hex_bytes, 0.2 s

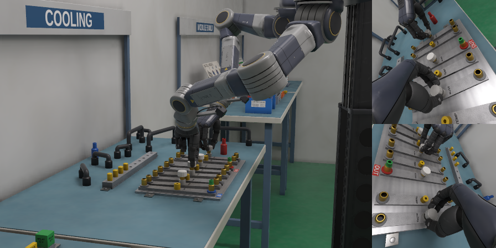R 82 385 1711, 0 100 -1, -72 -1 -69, 19, tips 15 30 124, 24 64 125, 6 64 125, -10 43 56, -22 42 51. L 21 383 1489, 0 100 -1, -6 -1 -100, 18, tips 16 -31 124, 23 -62 125, 7 -65 125, -10 -42 56, -22 -42 51. Base. Camera 440, 0 18 98, 100 0 0

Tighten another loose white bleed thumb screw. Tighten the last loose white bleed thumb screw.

8018038098067FCCE0F4E8078207F28008008008047F47F78008008008008008007FF7FC80180B7FECD9F81800800800800800800800800800800800800800800800800800800
